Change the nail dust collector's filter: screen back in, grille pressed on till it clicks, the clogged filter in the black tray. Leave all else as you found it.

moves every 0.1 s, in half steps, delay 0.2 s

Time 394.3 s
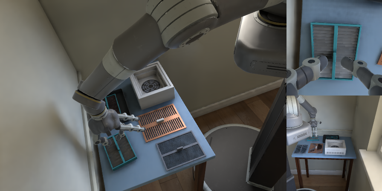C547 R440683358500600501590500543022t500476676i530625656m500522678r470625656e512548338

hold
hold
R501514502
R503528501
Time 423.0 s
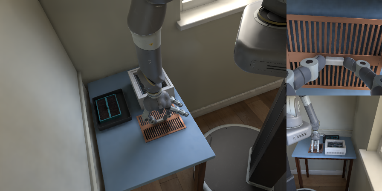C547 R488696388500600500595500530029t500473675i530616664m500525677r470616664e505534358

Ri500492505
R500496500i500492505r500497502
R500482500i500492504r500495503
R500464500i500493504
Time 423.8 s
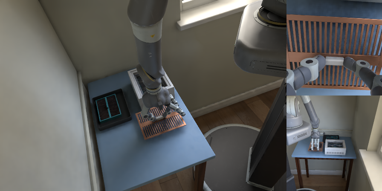C547 R488688388499600500595501530029t500473675i530597676m500525677r470602674e507527358

R493420529499496498500r500496502
R492440542499488498500
R490466553502472499500
R486486555502456499500
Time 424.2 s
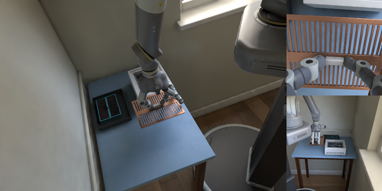C547 R488669391499600500595501531029t500473675i530595676m500526677r470600674e516512358

R485496556500450500500
R487498559500448500500
R489500558500448500500
R487500557500450500500
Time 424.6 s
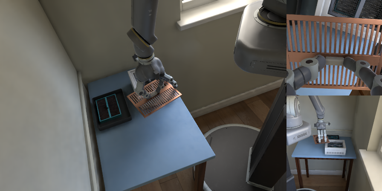C547 R485665403500600500582500558029t500473675i530595676m500526677r470598675e515508368

R488500557500450500500
R486500558500450500500
R488502557498450501500
R488502557499450503500
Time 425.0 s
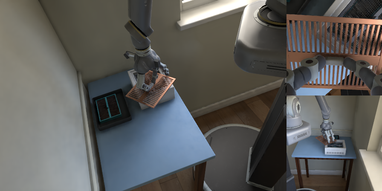C547 R482665416500600500552500585029t500473675i530595676m500526677r470598675e512508382

R488504557501450502500
R488508557500450500500
R486516555500450500500
R487522549500452500500
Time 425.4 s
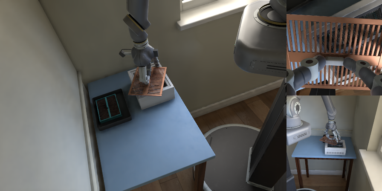C547 R479666429499600500514500599029t500473675i530595676m500526677r470598675e510508396

R492524534498460501500
R496526519498470501500
R498516508501484502500
hold
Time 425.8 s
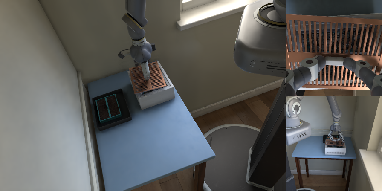C547 R477670439500600499478501598029t500473675i530595676m500526677r470598675e509513408

hold
R502498499500500500500
hold
R506500501498500501500
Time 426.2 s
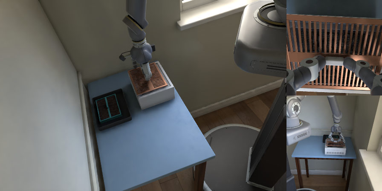C547 R476672440499600499471501596029t500473675i530595676m500526677r470598675e508514411

R513498501497498502500
R514498503497498502500
R509502503
R504506502498500501500
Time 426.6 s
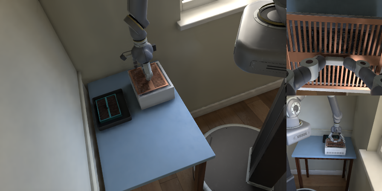C547 R477672441499600498470501595029t500473675i530595676m500526677r470598675e509514413

R502506499
R501504502
R502502503
R502502503
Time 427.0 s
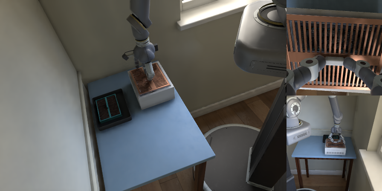C547 R479673441498600497470502595029t500473675i530595676m500526677r470598675e510514416

R502502503
R502502503502500499500
R501502502503500498500
R497504499505500497500
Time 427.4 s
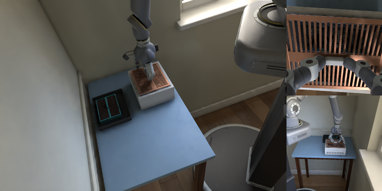C547 R480674442498600497470503595029t500473675i530595676m500526677r470598675e510514417

R496506498505500497500
R499504498
R499502498
hold
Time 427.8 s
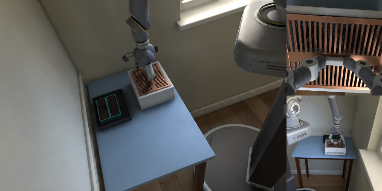C547 R479675441500600499470500595029t500473675i530595676m500525677r470598675e508516413

hold
R500506500
R500512500
R500514500
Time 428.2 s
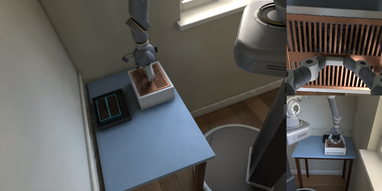C547 R479675441500600500470500595029t500473675i530595676m500525677r470598675e508516412

R500520500
R500524500502500499500
R498526501
hold
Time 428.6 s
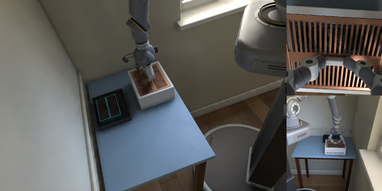C547 R480676441500600500470500595029t500473675i530595676m500525677r470598675e507517413

hold
R500520500
R499512498
R499504498
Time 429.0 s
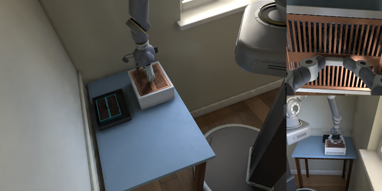C547 R479676441500600500470500595029t500473674i530595676m500525677r470598675e507517412

R500498500
R500494500
R500492500
hold
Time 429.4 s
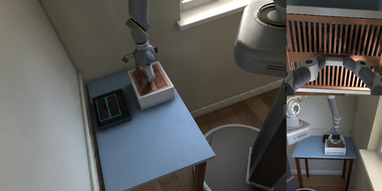C547 R479676441500600500470500595029t500473675i530595676m500525677r470598675e507517412

hold
Rt500514496m500480493r500499500
Rt500500499m500499500r500500501
Rt500499500m500501500r500501500
Rt500498500m500502500
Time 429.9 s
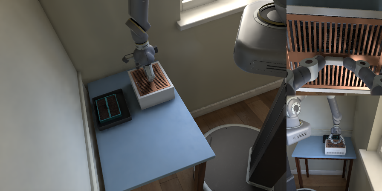C547 R479676441500600501470500595030t500472675i530595676m500526678r470597676e507516411

Rt500497500m500503500
hold
hold
Rt500498500i500514492m500503500r500512493
Rt500498500i500519489r500518488
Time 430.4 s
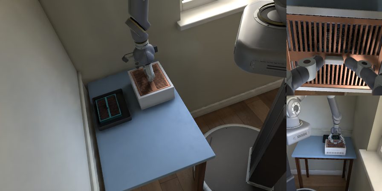C547 R479675441500600501470500595037t500468675i530595676m500529678r470598676e508516411

Ri500520488r500518488
Ri500516489r500513490
Ri500511492r500510492
R500498500i500507494r500507494
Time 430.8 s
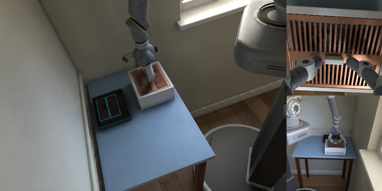C547 R479675441500600501470500595042t500466675i530613666m500532678r470614666e508516411

hold
R499488498t500499501
R500470500
R500452500
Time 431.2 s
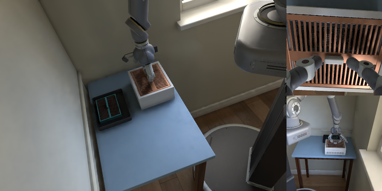C547 R479675441500600501470500595042t500466675i530623659m500532678r470623658e508516411

R502436499
R505424497e534448468
R509416496i500503497e541442465
R519420492e545444470
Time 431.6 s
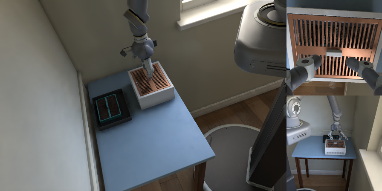C547 R479664441500600501470499595043t500465676i530623659m500532678r470624657e512508408

R528432491e544448475
R537452487e540458480
R546474479e534468487
R550492478499502498500e527476494
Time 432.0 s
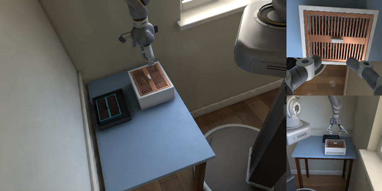C547 R483647440499600501470499595043t500465676i530623659m500532678r470624657e522495401

R545498481e521482498
R533500488e513490498
Re504496499
hold
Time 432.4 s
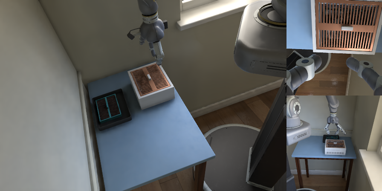C547 R494644435500600500471500596043t500465676i530622659m500532678r470624657e529489400

R500502500
hold
hold
hold
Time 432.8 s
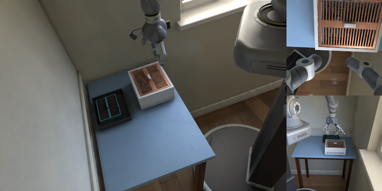C547 R495644434500600500470500596043t500465676i530622659m500532678r470624657e529488400

hold
hold
hold
hold
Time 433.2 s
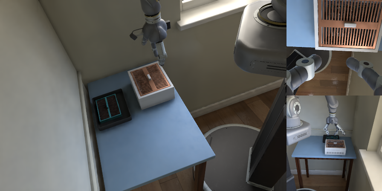C547 R495644434500600500470500596043t500465676i530622659m500532678r470624657e529489400

hold
hold
hold
hold
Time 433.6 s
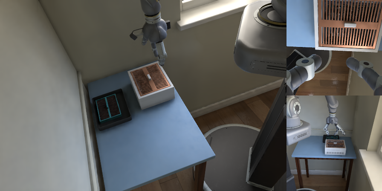C547 R495644434500600500470500596043t500465676i530622659m500532678r470624657e529489400

done
